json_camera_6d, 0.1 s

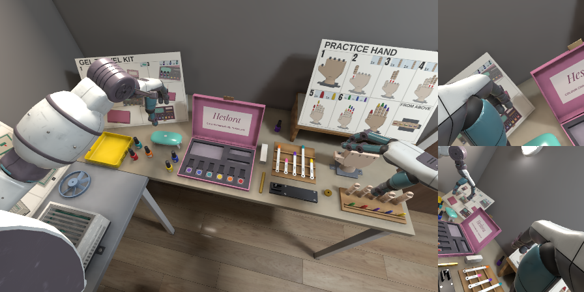R 389 57 562, -20 23 95, -44 -89 13, 119, tips 21 -14 152, 30 130 154, 6 130 155. L -218 -131 765, 4 56 83, -17 82 -55, 86, tips 22 -5 154, 30 -111 155, 6 -111 154. Base. Head 13 54. Camera 742, 0 -58 -81
{"right": {"position": [0.389, 0.057, 0.562], "rotation": [-0.878, 0.389, -0.280, -0.436, -0.891, 0.128], "gripper": 0.119, "thumb": [0.021, -0.014, 0.152], "index": [0.030, 0.130, 0.154], "middle": [0.006, 0.130, 0.155]}, "left": {"position": [-0.218, -0.131, 0.765], "rotation": [0.985, 0.122, -0.125, -0.171, 0.820, -0.546], "gripper": 0.086, "thumb": [0.022, -0.005, 0.154], "index": [0.030, -0.111, 0.155], "middle": [0.006, -0.111, 0.154]}, "base": [0.000, 0.000, 0.000], "head": [0.224, 0.949]}

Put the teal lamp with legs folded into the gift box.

{"right": {"position": [0.388, 0.057, 0.561], "rotation": [-0.877, 0.390, -0.280, -0.436, -0.891, 0.125], "gripper": 0.119, "thumb": [0.021, -0.014, 0.152], "index": [0.030, 0.130, 0.154], "middle": [0.006, 0.130, 0.155]}, "left": {"position": [-0.224, -0.110, 0.796], "rotation": [0.988, 0.126, -0.092, -0.156, 0.806, -0.572], "gripper": 0.086, "thumb": [0.022, -0.004, 0.153], "index": [0.030, -0.111, 0.155], "middle": [0.006, -0.111, 0.154]}, "base": [0.000, 0.000, 0.000], "head": [0.224, 0.949]}
